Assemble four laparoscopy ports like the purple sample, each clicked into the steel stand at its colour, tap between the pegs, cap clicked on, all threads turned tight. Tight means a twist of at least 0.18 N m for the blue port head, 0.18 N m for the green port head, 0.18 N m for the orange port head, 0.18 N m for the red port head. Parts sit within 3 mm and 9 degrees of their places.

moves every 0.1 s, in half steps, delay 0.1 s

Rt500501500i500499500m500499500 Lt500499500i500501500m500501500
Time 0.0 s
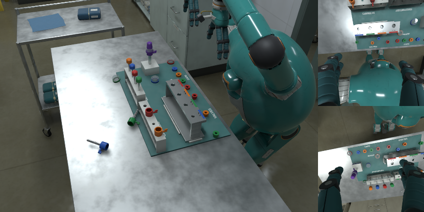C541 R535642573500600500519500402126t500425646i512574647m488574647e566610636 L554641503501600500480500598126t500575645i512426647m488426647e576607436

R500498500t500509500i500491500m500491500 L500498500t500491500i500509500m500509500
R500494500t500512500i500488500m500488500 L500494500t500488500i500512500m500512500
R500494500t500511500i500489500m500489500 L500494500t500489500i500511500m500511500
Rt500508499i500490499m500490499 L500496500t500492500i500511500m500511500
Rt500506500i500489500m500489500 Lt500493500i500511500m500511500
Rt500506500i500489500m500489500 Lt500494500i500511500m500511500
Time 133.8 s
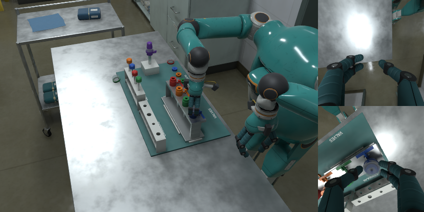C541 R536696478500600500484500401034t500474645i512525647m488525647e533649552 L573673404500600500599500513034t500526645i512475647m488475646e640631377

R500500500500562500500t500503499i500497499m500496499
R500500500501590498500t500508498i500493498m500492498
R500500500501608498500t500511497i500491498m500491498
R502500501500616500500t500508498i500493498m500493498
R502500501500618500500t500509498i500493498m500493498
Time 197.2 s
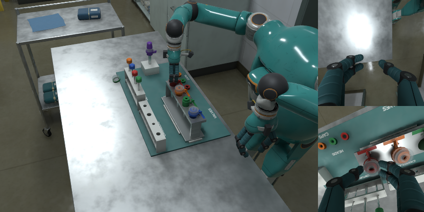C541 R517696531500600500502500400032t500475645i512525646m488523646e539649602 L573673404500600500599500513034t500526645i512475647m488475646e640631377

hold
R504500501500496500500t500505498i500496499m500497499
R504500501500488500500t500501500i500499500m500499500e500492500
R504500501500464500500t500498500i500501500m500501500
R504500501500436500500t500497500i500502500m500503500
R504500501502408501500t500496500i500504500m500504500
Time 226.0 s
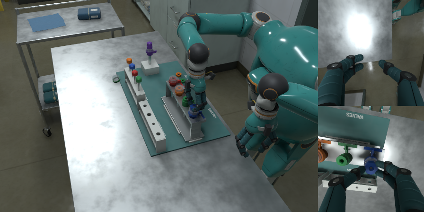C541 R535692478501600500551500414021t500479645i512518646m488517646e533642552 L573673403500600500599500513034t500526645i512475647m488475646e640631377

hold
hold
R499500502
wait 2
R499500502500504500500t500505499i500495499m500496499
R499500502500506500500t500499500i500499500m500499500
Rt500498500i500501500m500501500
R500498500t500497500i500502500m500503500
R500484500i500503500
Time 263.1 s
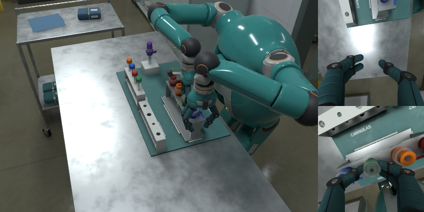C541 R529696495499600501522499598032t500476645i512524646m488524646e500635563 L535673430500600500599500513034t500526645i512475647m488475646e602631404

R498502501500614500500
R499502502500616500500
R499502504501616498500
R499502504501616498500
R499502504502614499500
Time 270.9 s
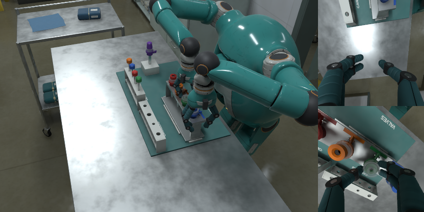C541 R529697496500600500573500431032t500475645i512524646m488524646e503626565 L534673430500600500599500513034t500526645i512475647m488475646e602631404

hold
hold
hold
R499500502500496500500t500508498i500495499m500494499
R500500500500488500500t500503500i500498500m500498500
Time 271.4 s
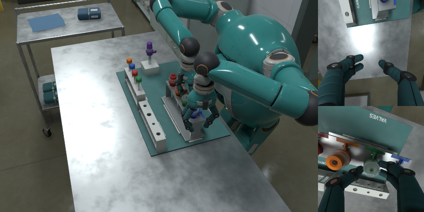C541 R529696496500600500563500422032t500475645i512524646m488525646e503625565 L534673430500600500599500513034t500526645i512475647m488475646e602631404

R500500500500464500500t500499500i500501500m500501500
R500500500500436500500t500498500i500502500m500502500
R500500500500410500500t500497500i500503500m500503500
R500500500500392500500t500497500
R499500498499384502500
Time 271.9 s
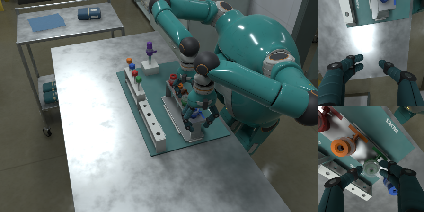C541 R529696496500600500597500475039t500472645i512527646m488528647e501629565 L534673430500600500599500513034t500526645i512475647m488475646e602631404

R499500498499384502500t500498500i500502500m500502500
R501500498499384502500i500502500
R502500499500384500500t500499500i500502500
R502500501500384500500t500499500m500501500
R501500498499384502500
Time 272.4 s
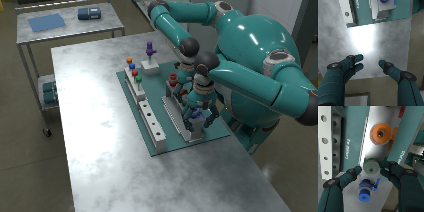C541 R529696495500600500568500573043t500470645i512529646m488530647e500635564 L534673430500600500599500513034t500526645i512475647m488475646e602631404

R501500498499382502500
R502500499499384502500
R502500501500384500500
R502500501500384500500e498508499
R500500500499384502500
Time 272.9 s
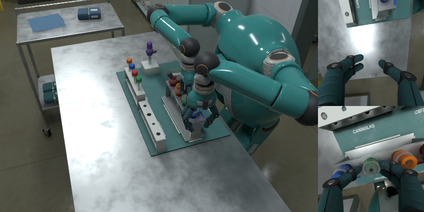C541 R530696495500600500468500595044t500469645i512530646m488530647e500638564 L534673430500600500599500513034t500526645i512475647m488475646e602631404

R499500502499382502500
R501500502500384500500
R502500501500384500500
R502500501500384500500
R499500502499382502500
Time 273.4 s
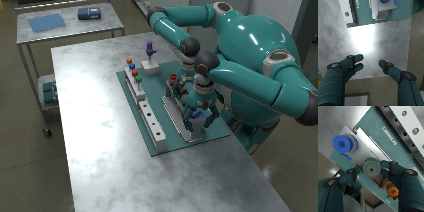C541 R530696495500600500401500516044t500469645i512530646m488530647e499642564 L534673430500600500599500513034t500526645i512475647m488475646e602631404

R499500502499384502500
R499500502500384500500
R498500501500384500500
R498500499500384500500
R500500500500384500500
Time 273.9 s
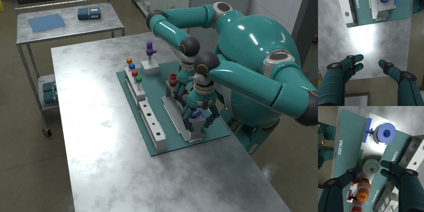C541 R530696496500600500439500421044t500469645i512530646m488530647e499645564 L534673430500600500599500513034t500526645i512475647m488475646e602631404

R499500502499386502500
R498500501499400502500
R498500499500420500500t500503500i500496500m500496500
R501500498500452500500t500511500i500489500m500489500
R500500500500484500500t500503500i500498500m500497500
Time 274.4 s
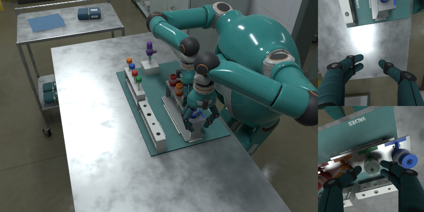C541 R529696496500600500514500401037t500473645i512526646m488526647e499647564 L534673430500600500599500513034t500526645i512475647m488475646e602631404

R500500500500524500500t500506499i500496499m500495499
R500502500500562500500t500508497i500493497m500493497
R502500501500590500500t500509497
R502500501501608498500t500511497i500491498m500490498
R500500500501616498500m500491498e501484502
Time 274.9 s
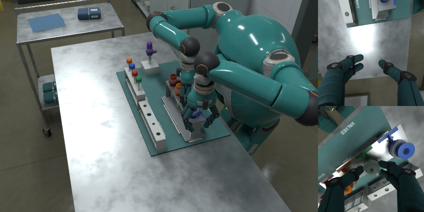C541 R530697496500600500456500410032t500476645i512525646m488524646e499646564 L534673430500600500599500513034t500526645i512475647m488475646e602631404

R500500500500618500500
R500500500500618500500
R500500500501616498500
R500500500501616498500
R500500500500618500500
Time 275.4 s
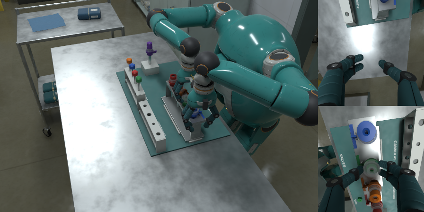C541 R530697495500600500400500496032t500476645i512524646m488524646e499642564 L534673430500600500599500513034t500526645i512475647m488475646e602631404

R500500500500618500500
R500500500501618498500
R500500500501618498500
R500500500500618500500
R500500500500616500500
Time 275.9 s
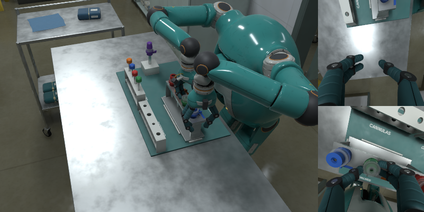C541 R530697495500600500450500587031t500475645i512524646m488524646e500639564 L534673430500600500599500513034t500526645i512475647m488475646e602631404

R500500500501616498500
R498500501501618498500e501480502
R499500502500616500500
R499500502500616500500
R499500502501618498500
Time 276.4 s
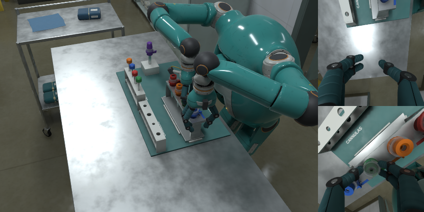C541 R529697495500600500552500585031t500475645i512524646m488524646e500635564 L534673430500600500599500513034t500526645i512475647m488475646e602631404

R499500502501618498500
R499500502500616500500
R499500502500616500500
R499500502501618498500
R499500502501618498500
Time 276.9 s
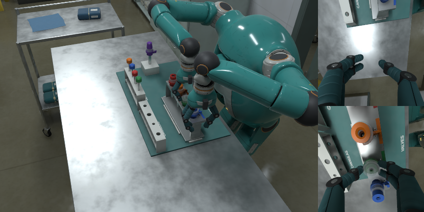C541 R529697495500600500600500493031t500475645i512524646m488524646e501631565 L535673430500600500599500513034t500526645i512475647m488475646e602631404

R501500502501614498500
R501500502500600500500e508476500
R501500502500580500500
R501500502500546500500
R499500502501516498500
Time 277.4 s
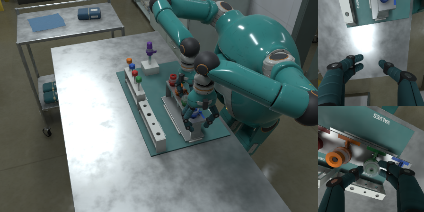C541 R529697496500600500565500424031t500476645i512524646m488524646e503626565 L535673430500600500599500513034t500526645i512475647m488475646e602631404

hold
R500500500500500500500
hold
Rt500508498i500494499m500494499
R501500502500496500500t500503500i500498500m500498500
R501500502500490500500t500499500i500501500m500501500
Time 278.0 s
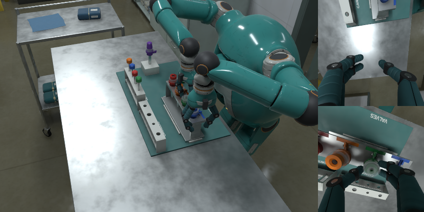C541 R529697496500600500564500423032t500475645i512524646m488524647e503626565 L534673430500600500599500513034t500526645i512475647m488475646e602631404

R500500500500466500500t500498500i500502500m500502500
R500500500500438500500t500497500i500503500m500503500
R500500500500414500500t500496500i500504500m500504500
R501500498500398500500i500503500
R499500498499390502500
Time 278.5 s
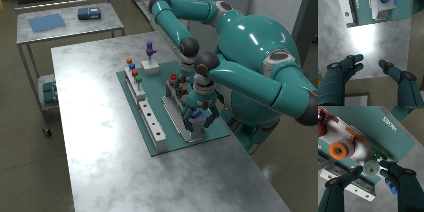C541 R529697496500600500594500465040t500471645i512528647m488528647e501629565 L535673430500600500599500513034t500526645i512475647m488475646e602631404

R501500498498388501500t500498500
R501500498500388500500i500501500
R501500498500388500500
R501500498499388502500
R500500500499388502500
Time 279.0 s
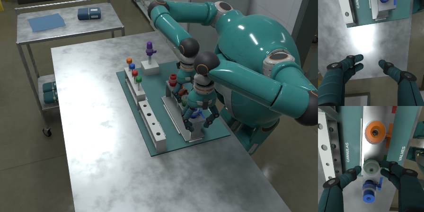C541 R529697495500600500578500562044t500469645i512530647m488530647e500635564 L534673430500600500599500513034t500526645i512475647m488475646e602631404

R502502501499388502500
R502500499500388500500
R502500501500388500500
R500500500500388500500
R502500501499388502500
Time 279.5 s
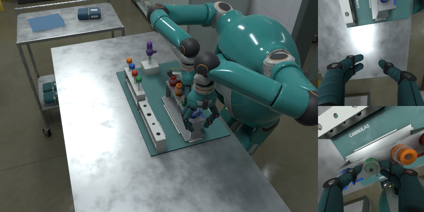C541 R529697495500600500486500599044t500469645i512530647m488530647e500639564 L534673430500600500599500513034t500526645i512475647m488475646e602631404

R502500501499390502500
R502500501500390500500
R500500500500390500500e498506501
R499500502500404500500
R499500502500424500500t500504500i500496500m500495500
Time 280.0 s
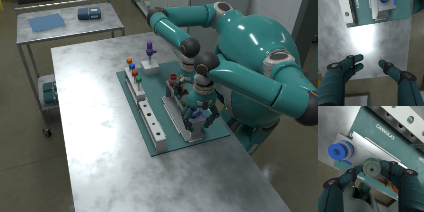C541 R530697495500600500409500541044t500469645i512530647m488530647e499641564 L534673430500600500599500513034t500526645i512475647m488475646e602631404

R500500500500454500500t500511500i500489500m500489500
Rt500504499i500497499m500496499
R500500500500524500500t500502500i500498500m500499500
R500500500500558500500t500505499i500496499m500495499
R500500500500586500500t500511497i500491498m500490498
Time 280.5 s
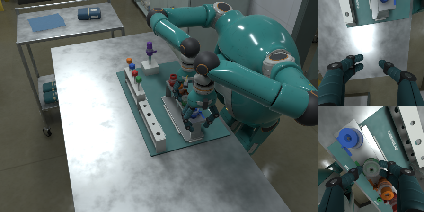C541 R530697495500600500404500527035t500474645i512526647m488525647e499642564 L534673430500600500599500513034t500526645i512475647m488475646e602631404

R500500500500602500500t500513496i500489497m500489497
R498500499500610500500t500513496
R498500499500612500500t500514495i500489497m500489496
R498500499500612500500t500515495
R498500499501610498500m500489497
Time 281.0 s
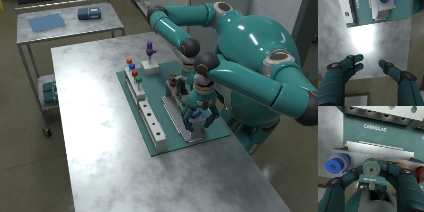C541 R530697495500600500466500594031t500475645i512524646m488523646e500639564 L535673430500600500599500513034t500526645i512475647m488475646e602631404

R498500499501612498500
R498500501500612500500e503478503
R498500501500610500500
R498500501500608500500
R498500501501596498500
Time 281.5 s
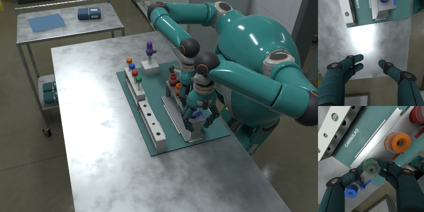C541 R529697495500600500563500578031t500475645i512524646m488523646e500634564 L535673430500600500599500513034t500526645i512475647m488475646e602631404

R499500502501576498500
R499500502500544500500
hold
hold
hold
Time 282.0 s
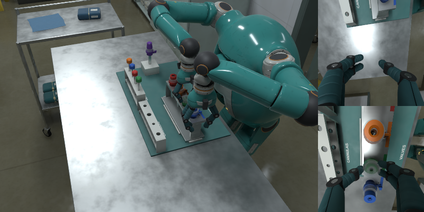C541 R529697495500600500591500542031t500476645i512524646m488523647e500633564 L535673430500600500599500513034t500526645i512475647m488475646e602631404

R499500502500514500500
R499500502500528500500
R499500502500538500500
R499500502501544498500
R499500502501546498500
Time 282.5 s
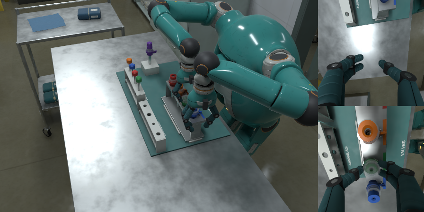C541 R529697495500600500598500522031t500476645i512524646m488523647e501632564 L535673430500600500599500513034t500526645i512475647m488475646e602631404

R499500502500546500500
R500500500500492500500
hold
hold
hold
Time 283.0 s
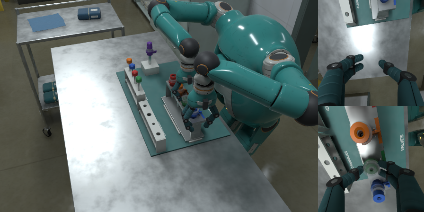C541 R529697495500600500599500513031t500476645i512524646m488523647e501632564 L534673430500600500599500513034t500526645i512475647m488475646e602631404

hold
R500500500500504500500t500511497i500492498m500491498
R500500500500506500500t500504499i500497499m500497499
Rt500499500i500501500m500501500
Rt500498500i500502500m500502500
Rt500497500i500503500m500503500
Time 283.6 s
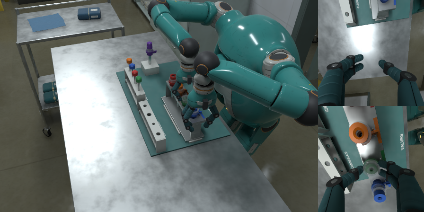C541 R529697495500600500599500510035t500474645i512525646m488525647e501632564 L534673430500600500599500513034t500526645i512475647m488475646e602631404

Rt500496500i500504500m500504500
Rt500495500i500505500m500505500
Rt500497500i500503500
R500496500
R499478502
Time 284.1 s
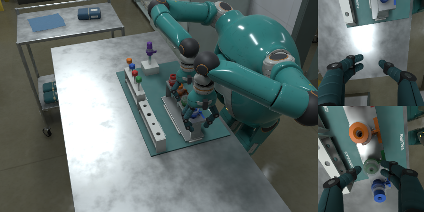C541 R529697495500600500599500510044t500469645i512530647m488530647e501632564 L534673430500600500599500513034t500526645i512475647m488475646e602631404

R498460506
R494462513500504500500
R490474522500508500500 L500500506500502500500t500502500i500498500m500498500
R482478539500514500500 L499506537500508500500
R474476553500518500500 L498510572500518500500
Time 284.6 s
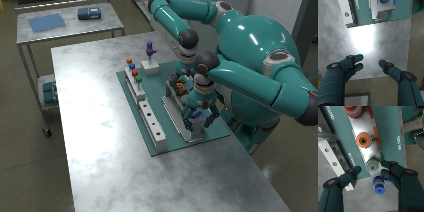C541 R527688500500600500600500505045t500469645i512530647m488531647e500627571 L535673433500600500599500511037t500527645i512473647m488474646e601631404

R475480549500516500500 L498512601500524500500
R481486540500512500500 L499514614500528500500
R480490544502514501500 L500518618500530500500e425502519
R472492559502520499500 L499518620500530500500e416498527
R460492582501526498500 L499516622500528500500
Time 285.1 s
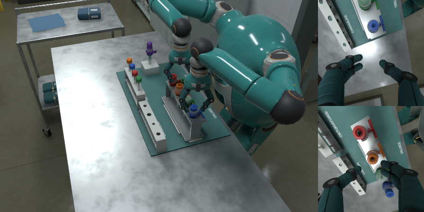C541 R520684514500600500599500489045t500469645i512530647m488531647e498625586 L534677462500600499599500485038t500528645i512473647m488473647e582632408

R451492599500532500500 L499516620502528501500
R449488607500534500500 L499514620502528501500
R451488607500534500500 L499516620502530501500
R449490607502534501500 L501516620502530501500e405500578
R449490607502534501500e538496607 L501516620501528498500e411496588
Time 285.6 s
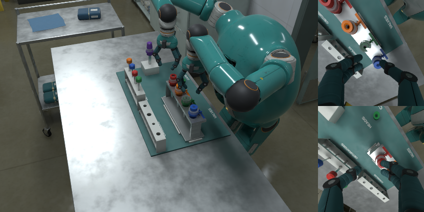C541 R507682542500600499591500459045t500469645i512530647m488531647e501625617 L534682495499600500591500459038t500528645i512473647m488473647e556633424

R449490607502534501500 L499516620501528498500
R449488607500534500500 L500516618502530501500
R450490605500534500500 L503516613502530501500
R449488607502536501500 L502514604502526501500
R449488607502536501500 L500514577500518500500
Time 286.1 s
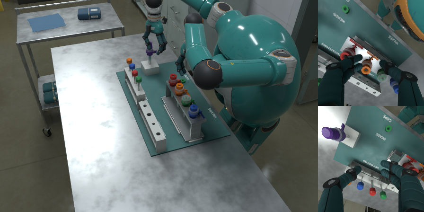C541 R493679570500600499573499432045t500469645i512530647m488531647e515626642 L534686525500600500577500437038t500528645i512473647m488473647e537634451

R450490605502534501500 L501514552500512500500
R448488602502534501500 L502524548502512501500
R448488604502534501500 L499536558502514501500
R449490608500534500500 L499554574500518500500
R451490607500534500500 L500568587500520500500
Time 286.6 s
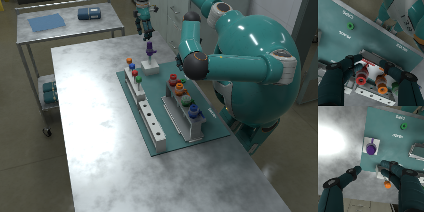C541 R479676599500600499548499412045t500469645i512530647m488531647e528628655 L534694541500600499568499427038t500528645i512473647m488473647e531639468

R454490595502530501500 L502574594502522501500
R461492577502526501500 L500574593502522501500
R478496544 L501574589502522501500
R492498516502506501500 L502572585501522502500
L500560562501516502500
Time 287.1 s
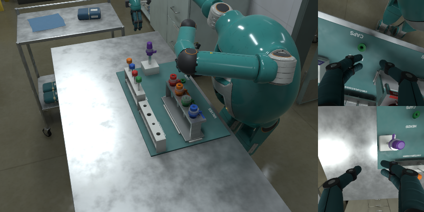C541 R471674616501600500531500405045t500469645i512530647m488531647e532628658 L534714566500600500552500414038t500528645i512473647m488473647e530650492

L500546537502510501500
R501500496 L500526516
hold
hold
hold
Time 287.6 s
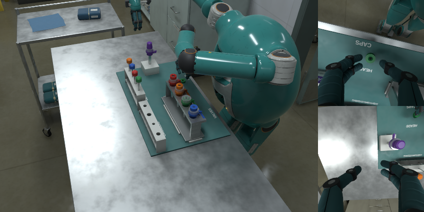C541 R471674615500600500531500405045t500469645i512530647m488531647e532628658 L534721571500600500548500412038t500528645i512473647m488473647e531654497

hold
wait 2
L496520499498500499500
L493538496
L495542497498502499500
L496536499499504502500t500496500i500505500m500504500
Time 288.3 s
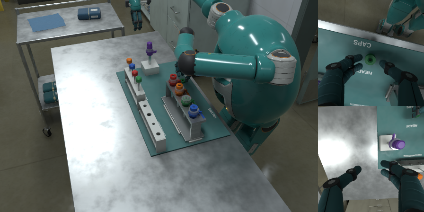C541 R471674615500600500531500405045t500469645i512530647m488531647e531628658 L533727570500600499547499412038t500528645i512473647m488473647e531657497

L500522500t500489500i500512500m500511500
L502508501500498500500t500497499i500503499m500503499
L502502501500496500500t500493498i500507498m500506498
Lt500489496i500512496m500509497
L501502498t500488497
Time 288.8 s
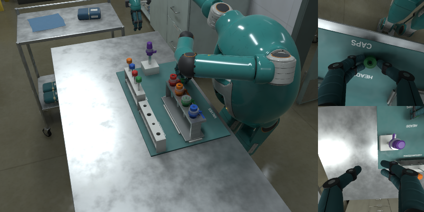C541 R471674615500600500531500405045t500469645i512530647m488531647e531628658 L533730570499600500548500412022t500520644i512480646m488481645e531658498

hold
Li500508498m500508498
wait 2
L500474494
L498446483
L496424460500498500500
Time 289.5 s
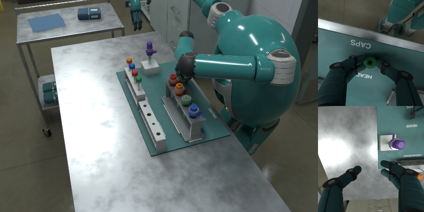C541 R471674615500600500531500405045t500469645i512530647m488531647e531628658 L533726569499600500548500412021t500519645i512481646m488481646e530655495

L497416435501494498500
L496414420501494498500
L497412417498494499500
L498414413498494499500
L496416412498494499500
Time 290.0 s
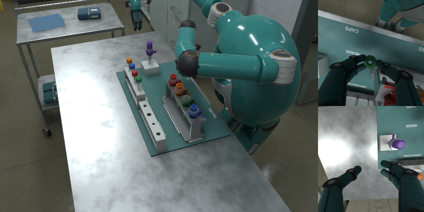C541 R471674615500600500531500405045t500469645i512530647m488531647e532628658 L533703551499600500552500415021t500519645i512481646m488481646e530642474

L496424414498496499500
R500500500 L498434421500496500500e524460424
L497456439501496498500
L498474454499496498500
L498486446498496499500
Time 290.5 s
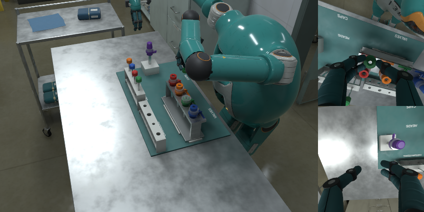C541 R471674615500600500531500405045t500469645i512530647m488531647e532628658 L532687531500600500555500417021t500519645i512481646m488481646e535634456

L496488429498496499500
L495490410498494499500
L496494406498494499500
L498498429500496500500
L498502452500496500500
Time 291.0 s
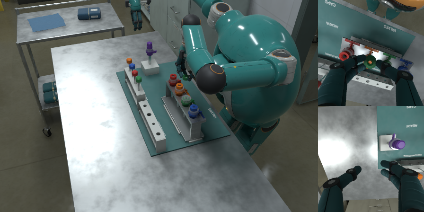C541 R471674615500600500531500405045t500469645i512530647m488531647e532628658 L531684510500600499559500419021t500519645i512481646m488481646e544636437

L497508450498496499500e530504456
L496514437498496499500e539508448
L498518437498496499500e540512451
L499520450500496500500e533512461
L498514475
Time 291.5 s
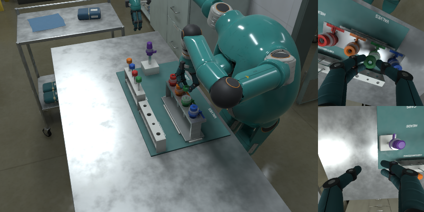C541 R471674615500600500531500405045t500469645i512530647m488531647e532628658 L531687496500600499562500422021t500519645i512481646m488481646e554638425

hold
L498498499
hold
hold
hold
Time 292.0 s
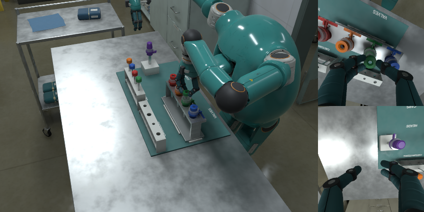C541 R471674615500600500531500405045t500469645i512530647m488531647e532628658 L531688493500600499562500422021t500519645i512481646m488481646e554639424

L499500502
hold
hold
hold
L503510503
L504520507500502500500
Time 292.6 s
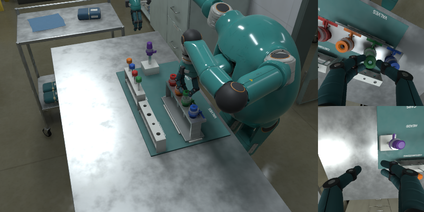C541 R471674615500600500531500405045t500469645i512530647m488531647e532628658 L531689494500600499562500422021t500519645i512481646m488481646e554639424

L502524507
L501522502
hold
L500504500
hold
